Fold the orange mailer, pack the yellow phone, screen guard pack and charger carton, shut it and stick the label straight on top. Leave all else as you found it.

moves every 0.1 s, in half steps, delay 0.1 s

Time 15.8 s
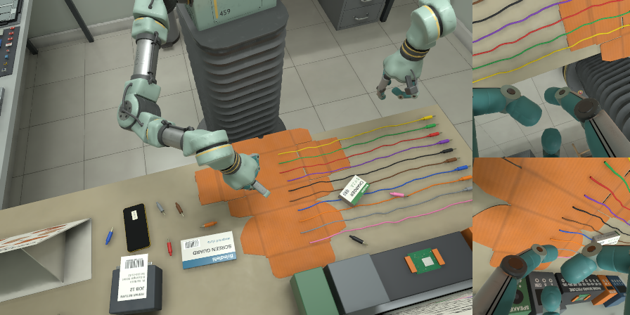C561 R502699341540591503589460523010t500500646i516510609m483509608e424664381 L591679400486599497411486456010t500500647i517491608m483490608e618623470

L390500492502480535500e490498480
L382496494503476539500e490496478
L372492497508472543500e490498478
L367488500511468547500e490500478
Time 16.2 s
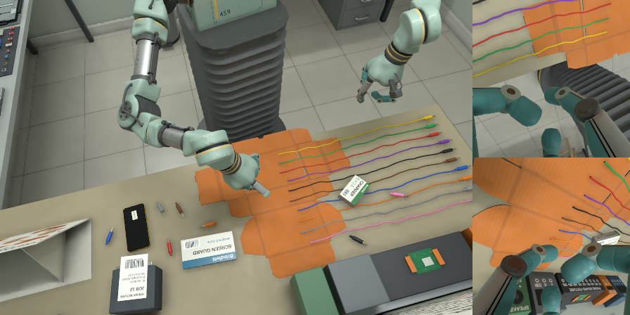C561 R502699341540591503589460523010t500500646i516510609m483509608e424664381 L574680398469595496420472448010t500500647i517491608m483490608e617622467

L362480504517464551500e486496473
L356476505524460554500e487498475
L355470508528456556500e487500475
L355462508535452559500e487500475
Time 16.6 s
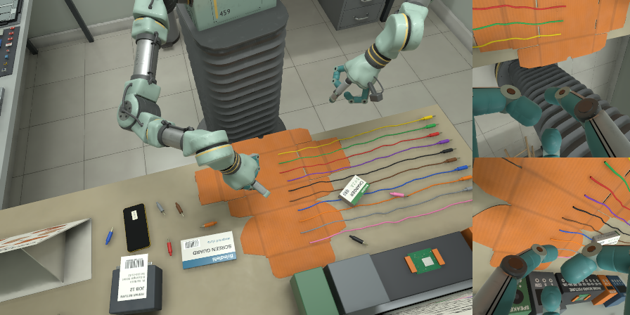C561 R502699341540591503589460523010t500500646i516510609m483509608e424664381 L556678399450587496436460434010t500500647i517491608m483490608e616621465

L356454505542448559500e487502475
L360450504550442561500e484498471
L365446501559438562500e484502471
L372444497566436562500e484504471
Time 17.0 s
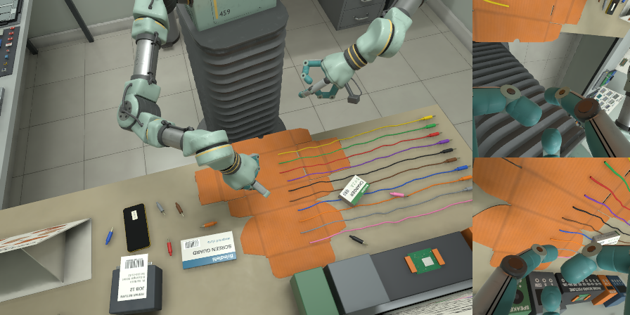C561 R502699341540591503589460523010t500500646i516510609m483509608e424664381 L534672400428569496468462413010t500500647i517491608m483490608e614620461

L383446490574432562500e484506471
L394450486581430560500e481504470
L407458481591428557500e481504470
L421468477598428553500e481506470
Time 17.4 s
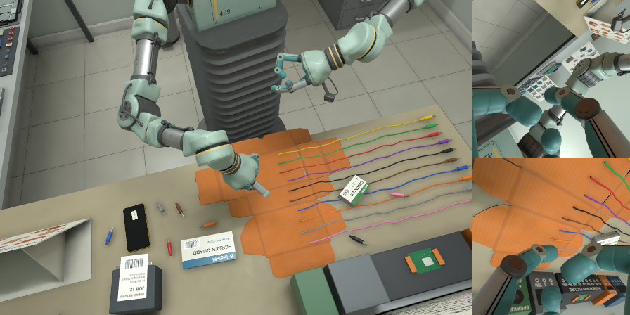C561 R502699341540591503589460523010t500500646i516510609m483509608e424664381 L515663398412547489508493401010t500500647i517490608m483490608e611620458

L434482473604426552500e479506469
L446500472609426548500
L459520472612424543500
L470534469611420539500
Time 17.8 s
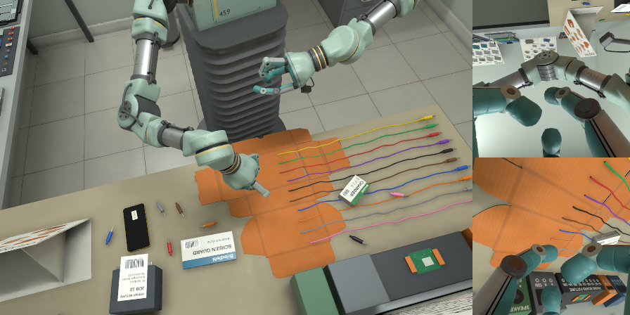C561 R501699341540591503589460523010t500500646i516510609m483509608e424664381 L503659393409531473540554426010t500500647i517491608m483490608e607620452

L481546464605418535500
L490550459597418528500
L498556457588420523500
L504560462580422517500
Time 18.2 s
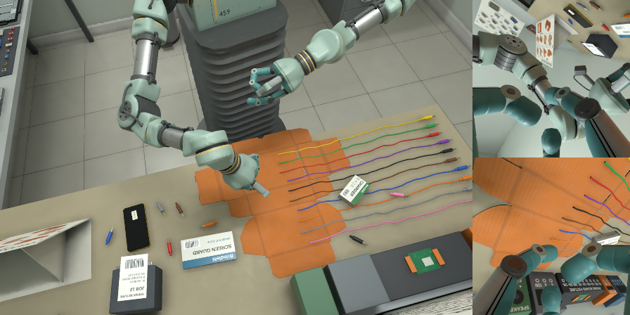C561 R501699341540591503589460523010t500500646i516510609m483509608e424664381 L500665388416534457547586478010t500500647i517491608m483490608e605621449

L509566473575422514500
L515570485571424509500
L518572499568426506500
L524574512565430502500e472516468
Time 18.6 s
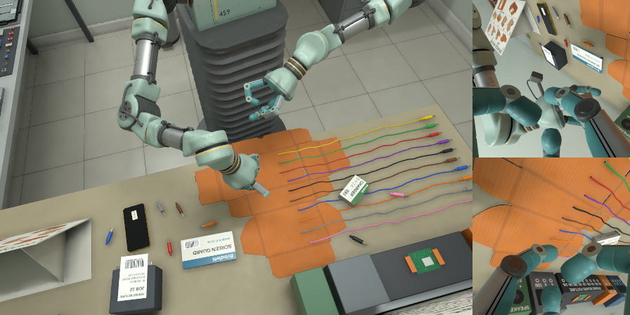C561 R501699341540591503589460523010t500500646i516510609m483509608e424664381 L501675382433549444537587532010t500500647i517491608m483490608e601624444

L526572524562434499500e473518470
L528570534557436496500e473520472
L527566542552440492500e471516471
L528560548549444488500e471518473
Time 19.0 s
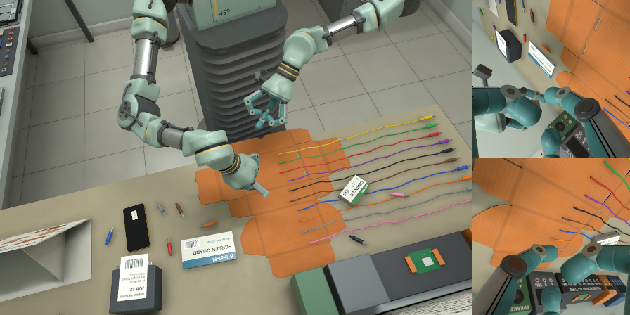C561 R501699341540591503589460523010t500500646i516510609m483509608e424664381 L506688385456570444516568571010t500500647i517491608m483490608e595627438

L529552552544450486500e474516476
L530546556539454485500e478516479
L529540558535458484500e476516480
L528534556532462482500e478514481
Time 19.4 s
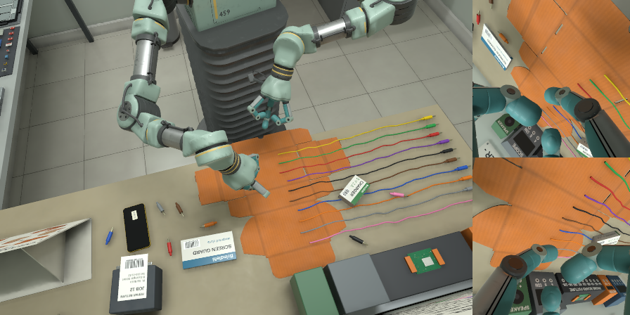C561 R501699341540591503589460522010t500500646i516510609m483509608e424664381 L510696391473583451501551586010t500500647i517491608m483490608e592629436

L525526553528466482500e478512481
L524520549524470483500e477512484
L521514546520474484500e481516485
L520512542517478485500e484514488
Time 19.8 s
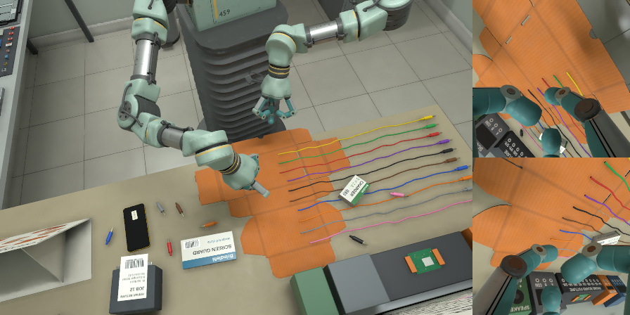C561 R501699341540591503589460523010t500500646i516510609m483509608e424664381 L516702400491592462487537592010t500500647i517491608m483490608e588631432

L519508538515482485500e485514490
L516506533511486487500e487510491
L514502527509488487500e487508491
L511500524507490490500e492510494
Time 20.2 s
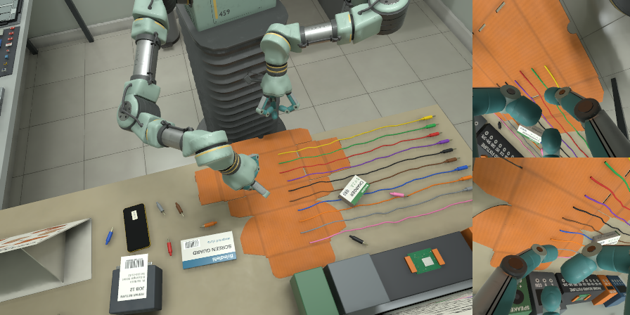C561 R501699341540591503589460522010t500500646i516510609m483509608e424664381 L519704405501595468481531593010t500500647i517491608m483490608e586633431

L509500518506492492500e497508497
L506500515e498506499
Le498506499
L502498506501498498500
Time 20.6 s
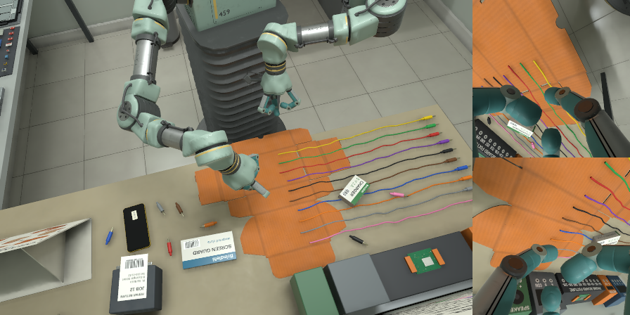C561 R501699341540591503589460522010t500500646i516510609m483509608e424664381 L520704408506596471478529593010t500500647i517491608m483490608e585633430

hold
hold
hold
hold
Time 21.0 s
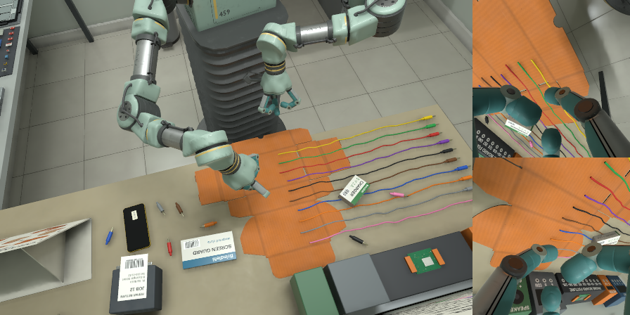C561 R501699341540591503589460523010t500500646i516510609m483509608e424664381 L520704408507596472478529593010t500500647i517491608m483490608e584633430

hold
L501496504
L502494506
hold
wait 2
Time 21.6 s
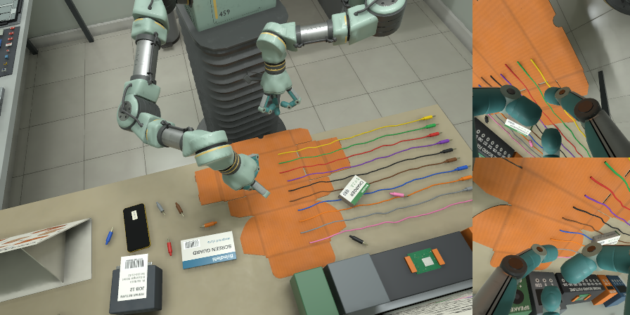C561 R501699341540591503589460523010t500500646i516510609m483509608e424664381 L520704408507596472478529593010t500500647i517491608m483490608e584632430

hold
R519512507498490499500 L489516513496500501500
R538528510496480495500 L478538525494500500500
R564554513496468493500 L465570539487500498500e457570479
R579574515493460490500 L458596543480500495500e445596476
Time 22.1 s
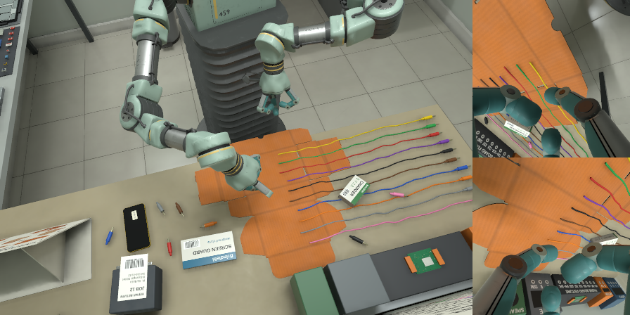C561 R504701342541591504587459528010t500500646i516510609m483509608e425665381 L519706410507595470478531593010t500500647i517491608m483490608e583634429

R585598513493458490500 L460616541471500494500e434622481
R579614515493460490500 L466628535462500492500e437654499
R562620514493470491500 L477628523458500491500e454680530
R543618513496478495500 L485620515456500490500e476696561
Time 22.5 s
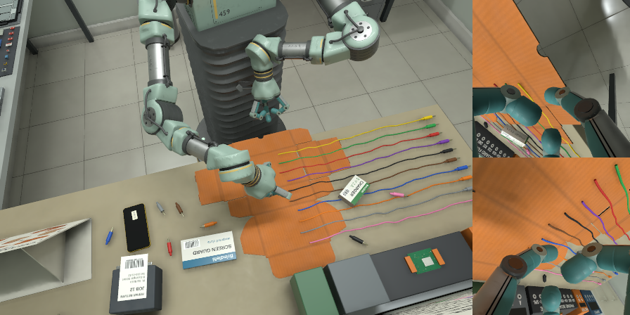C561 R517718343545589511576456548010t500500646i516510609m483509608e440675385 L513726415511589455479547586010t500500647i517491608m483490608e572656427

R525600507497488497500 L493596506460500491500e492674575
R512582505 L499572502466500491500e500638575
R503562503 L502544499477500494500e505586555
R496548499
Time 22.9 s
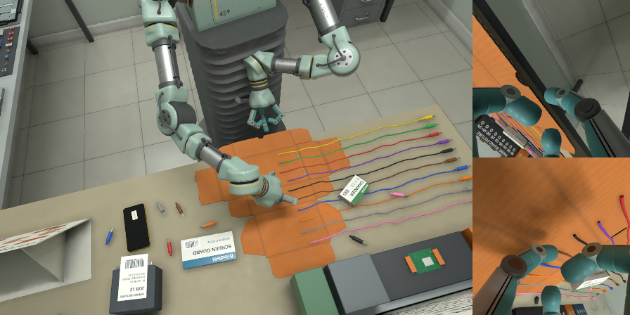C561 R520731344545588513573455552010t500500646i516510609m483509608e445679388 L512738415514579441481561577010t500500647i517491608m483490608e571676435

R491538496
R486532494
R486524496t500498502
Rt500494504
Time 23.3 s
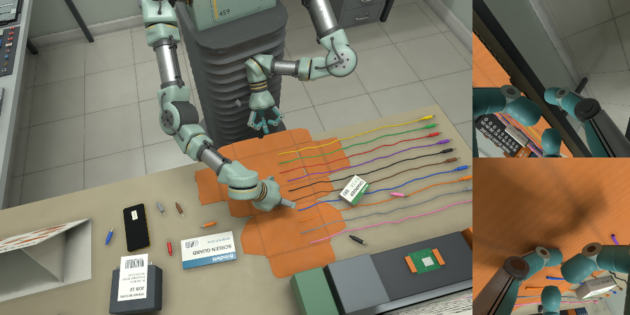C561 R520736343546588513572455552014t500507642i516510609m483509608e447681389 L512740415515577438482564575010t500500647i517491608m483490608e571682439

Rt500491506
Rt500490507 L501498502
Rt500489508
Rt500487509
Rt500486509 L501498498498500501500
Rt500485509 L505498482496500499500e509498504
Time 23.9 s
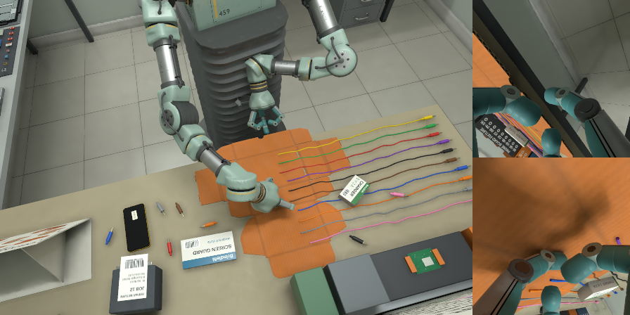C561 R519737343546588513572455552016t500511640i516510609m483509608e447681389 L513740415515577438482564574010t500500647i517491608m483490608e571682439

Rt500483510 L512494461494500500500e515502510
Rt500481511 L514476453493500498500e522508519
Rt500479511 L512450455e527516528
Rt500478512 L511420466e524512524
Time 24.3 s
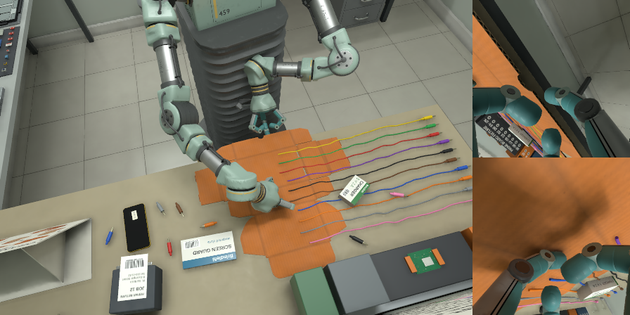C561 R519737343546588513572454552016t500510641i516510609m483509608e447681389 L514739410515575436482566573010t500500647i517491608m483490608e573683440

Rt500476512 L509398473e517496510
Rt500475512 L509384473e513474488
Rt500474512 L509380466t500498499e510452470
Rt500473512 L512380455500500500500e512426455
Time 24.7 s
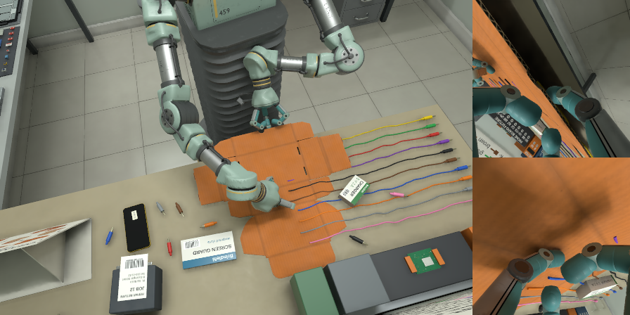C561 R519736343547588513572454552015t500508643i516510609m483509608e447681389 L515725405515575435482567572011t500502648i517491608m483490608e576683443

Rt500472512 L514384446504500501500e516402448
Rt500471512 L517390435509500502500t500497498e517390449
Rt500470512 L519396426516500504500t500496498e520392459
Rt500469512 L522404417520500505500e521406471
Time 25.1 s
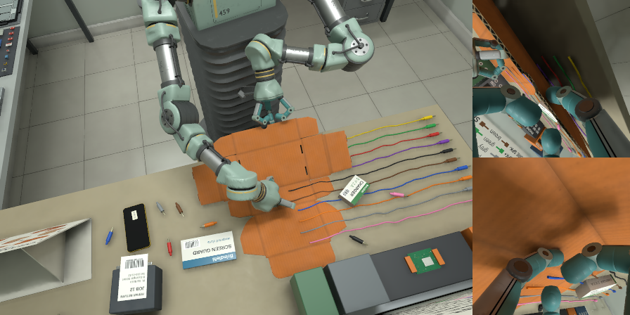C561 R520736343547588513572454552014t500507643i516510609m483509608e447681389 L517708397515576437482565574011t500501647i517491608m483490608e577671436

Rt500468512 L524410408525500507500t500496498e519422480
Rt500466512 L526420401527500509500e505438482
Rt500465512 L525428397527500509500
Rt500464512 L523442404525500507500
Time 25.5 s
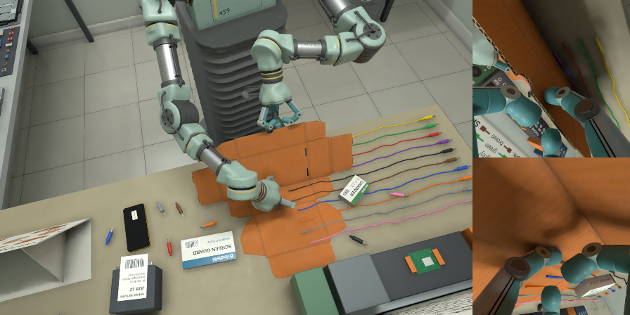C561 R520735343547587513572454552012t500504644i516510609m483509608e447681389 L521694382513585449480553583010t500500647i517491608m483490608e580656431

Rt500464512 L519458420521500507500
R489522499 L507482465507500504500
Rt500466512i501500500 L496502514496500499500
Rt500466512 L483524559482500497500e510526514
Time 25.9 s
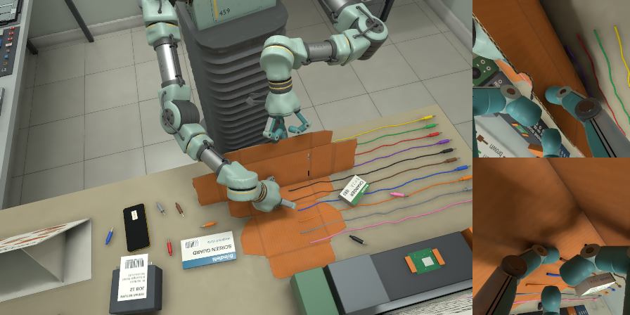C561 R520735343547587513572454552009t500501645i515509608m483509608e447680389 L523690374510589456479545587011t500501647i517491608m483490608e578652429

Ri502500500 L477542588477500494500t500495497e511538518
Rt500465512 L475556596473500493500
L475568596473500493500t500498499
L476576590476500494500
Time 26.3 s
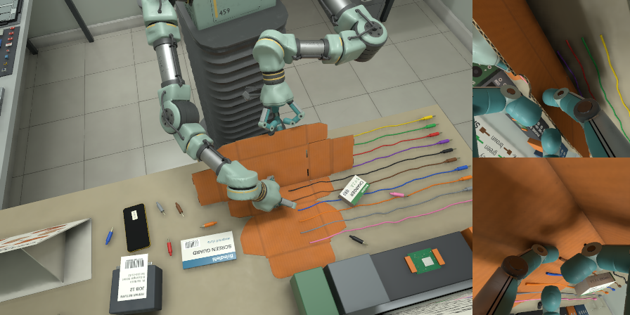C561 R520735343547587513572454552010t500501646i517509608m483509608e447680389 L520697387513582444481557580011t500497645i517491608m483490608e580658432

L476584584480500495500
Rt500465511 L478590577482500497500t500501500e480596533
R488526503 L480598568484500496500t500501501e478612546
R493516504 L482608561482500495500t500502501e478618556
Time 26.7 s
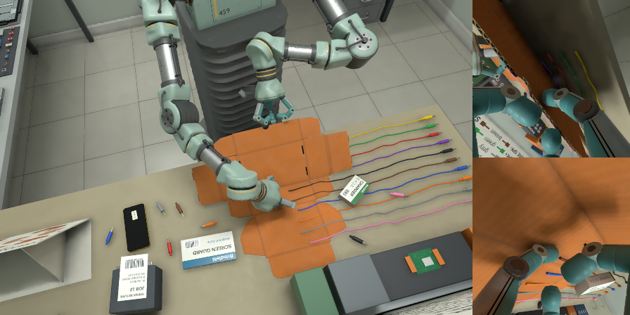C561 R520735343547587513572454552010t500501646i517509608m483509608e447680389 L517708397515576437482565574011t500498645i517491608m483490608e578666434

R495504505 L486616552479500493500t500502501e480618568
R497492505 L489610541477500494500e483608571
R497480503t500466510 L490594532477500494500e488590566
R494470502t500467509 L493562521e493558548
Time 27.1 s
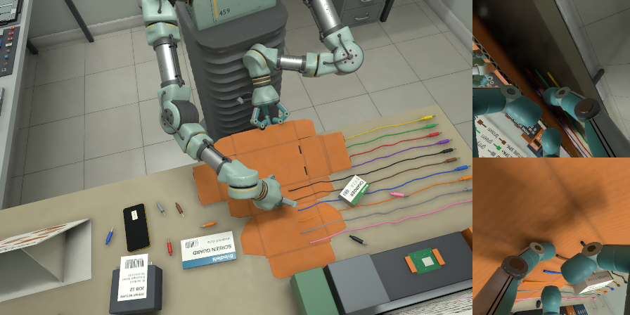C561 R521733343547587513572454552013t500495649i517509608m483509608e447680389 L516725405517569429483573567010t500500646i517491608m483490608e575684443

R492466500t500472507 L495532512489502497500e497530526
R492472500
Rt500487502
Rt500491501
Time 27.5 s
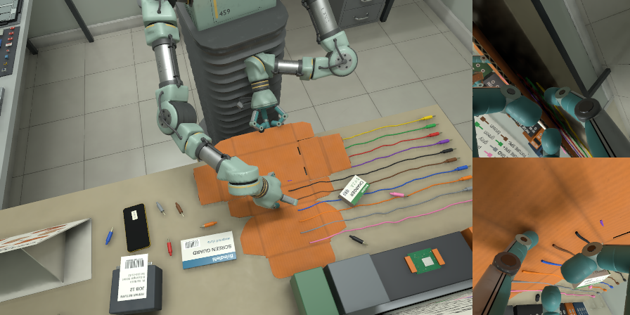C561 R520729343546588513572455552028t500473656i517509608m483509608e445679388 L515731406518564425485577562010t500500646i517491608m483490608e574692449

Rt500498500 Lm501500500
Rt500503499
Rt500507499
Rt500517496
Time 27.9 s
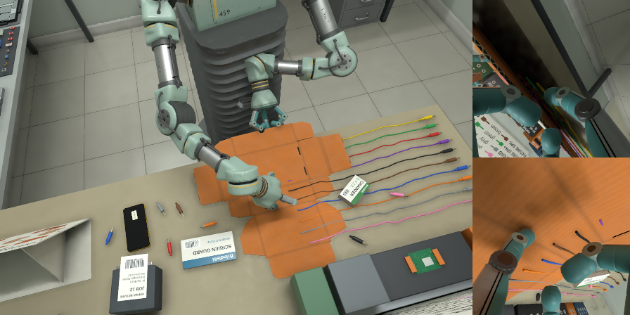C561 R520728343545588513573455552028t500473656i517509608m483509608e445678387 L515731406518564425485577562009t500500646i517491608m484490608e574692449

Rt500518495
Rt500516495
R501496504t500515494
Rt500511495
